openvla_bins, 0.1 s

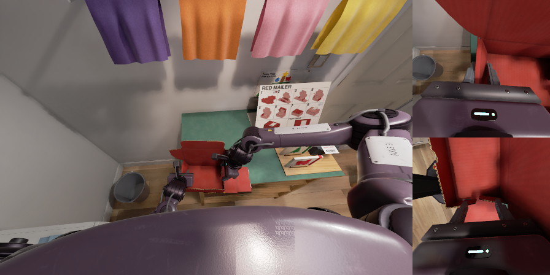R 86 171 688, -22 53 82, 1 -84 55, 64. L -115 182 727, 2 -11 99, 100 1 -2, 25. Base. Head -5 56. Camera 1587, 0 -56 -83

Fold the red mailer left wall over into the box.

128 128 128 128 128 128 151 128 128 128 128 128 128 1 128 128 128 128 128
